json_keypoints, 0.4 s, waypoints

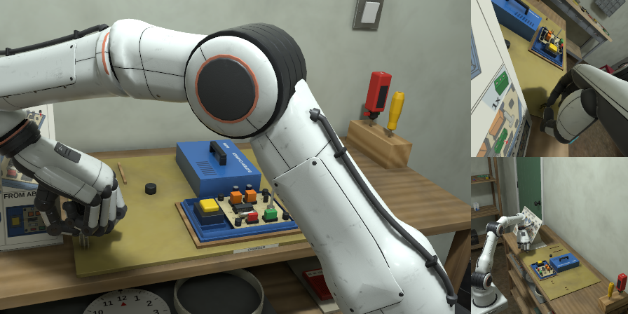R 559 224 848, 0 -1 -100, -39 -92 1, 0, tips 25 51 154, 26 81 156, 9 62 99, -14 58 88, -30 56 79. Base. Camera -108 389 1310, 75 -52 -41, -53 -84 9
{"arm": {"points": [559.3, 224.6, 967.5, 562.7, 233.2, 847.4, 554.9, 214.7, 847.6], "thumb": [24.6, 50.8, 154.2], "index": [26.1, 81.4, 156.4], "middle": [9.0, 62.2, 98.7], "ring": [-13.7, 57.6, 88.4], "little": [-30.1, 56.4, 79.4]}, "base": [0.0, 0.0, 0.000]}

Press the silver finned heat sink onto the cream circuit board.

{"arm": {"points": [559.2, 224.6, 971.2, 562.6, 233.3, 851.1, 554.7, 214.6, 851.3], "thumb": [25.5, 56.9, 151.8], "index": [27.0, 76.3, 154.5], "middle": [9.0, 62.7, 94.5], "ring": [-14.5, 58.9, 84.0], "little": [-30.0, 57.7, 77.1]}}
